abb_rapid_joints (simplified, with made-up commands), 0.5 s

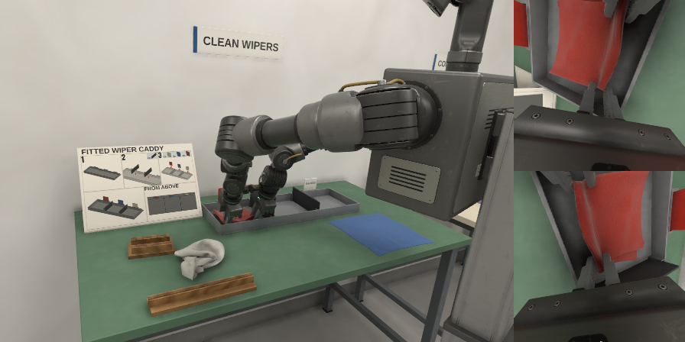R joints 74 -10 -117 44 -50 -18 70, 670 -10 31, 44 -3 -90, 87 -22 44, 16. L joints 76 9 -115 55 -35 -8 34, 698 102 32, 40 -19 -89, -87 22 -44, 16. Torso joints 846. Base. Camera -236 849 583, 70 -66 -28, -67 -74 6
T_ROB_R: MoveAbsJ [74.3,-9.9,-116.8,43.7,-49.8,-17.7,70.4], v10, fine, tool0;
T_ROB_R: g_MoveTo 16.0;
T_ROB_L: MoveAbsJ [75.6,9.2,-114.8,55.1,-35.5,-8.1,33.7], v10, fine, tool0;
T_ROB_L: g_MoveTo 16.4;
Set_torso [845.9];
Set_base [0.0,0.0,0.0];

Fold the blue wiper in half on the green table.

T_ROB_R: MoveAbsJ [84.3,-2.8,-112.9,69.0,-61.1,-21.1,81.9], v300, fine, tool0;
T_ROB_L: MoveAbsJ [84.2,17.6,-113.2,77.4,-42.9,-14.9,44.1], v200, fine, tool0;
Set_torso [844.8];
